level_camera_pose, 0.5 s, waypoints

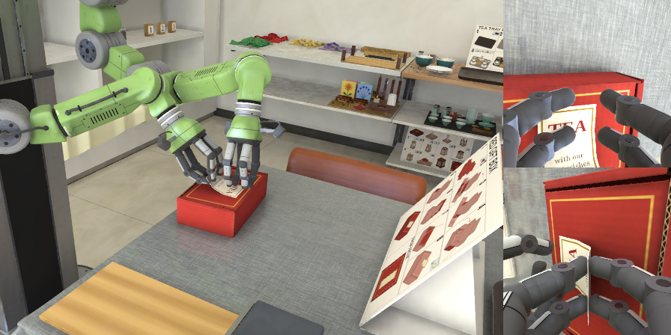R -61 454 926, 64 73 -25, -68 68 26, 0, tips 19 -4 146, 18 8 145, -18 7 145, -18 -5 145. L 3 451 894, -5 93 -37, -33 -37 -87, 20, tips 18 18 147, 18 -18 146, -18 -18 147, -18 17 146. Base. Camera 551, 3 42 91, 100 -6 0
R485614482564573475432568526000t500500500i500500500m500500500r500500500 L501613474495593463467463413020t500500500i500500500m500500500r500500500 B500500500

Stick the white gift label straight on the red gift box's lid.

R485614481t500509495i500490496m500492497r500512494 L500617473495593462467463413020m500499500r500501500
